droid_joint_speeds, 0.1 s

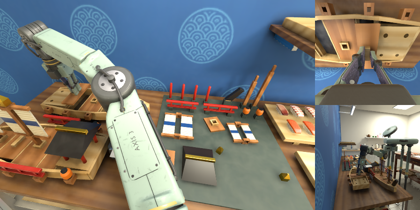R joints -45 109 -96 42 -85 95 67, 542 634 120, 21 6 -98, -33 94 -1, 13. Torso joints 620. Base. Head 29 40. Camera 231 41 499, 67 37 -65, 48 -88 0

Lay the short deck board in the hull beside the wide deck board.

[-0.02, -0.06, -0.03, -0.03, -0.02, -0.05, -0.01, 1.00, 0.000, 0.000, 0.000, 0.00, 0.00, 0.00]
